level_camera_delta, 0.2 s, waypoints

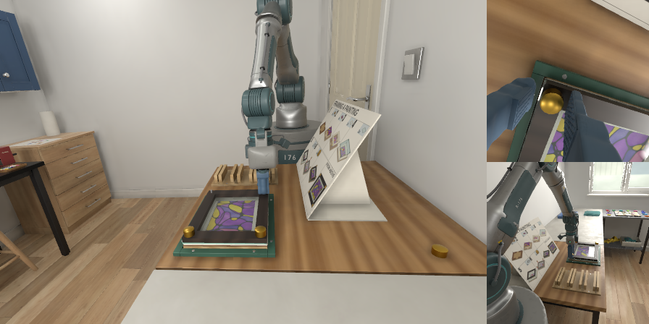R 35 301 623, -1 100 -9, -5 -9 -99, 38. Base. Camera 352, -3 32 95, 100 8 0

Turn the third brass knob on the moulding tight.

R508500503500440500500 B500500500
